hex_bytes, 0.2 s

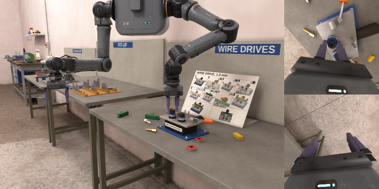R -471 305 1250, 0 100 -4, -92 -2 -40, 94. L 152 323 1150, 0 100 0, 100 0 4, 33. Base. Camera 442, 0 21 98, 100 1 0

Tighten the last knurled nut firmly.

8008008008008008000008038098007F68007D3DA5800800800
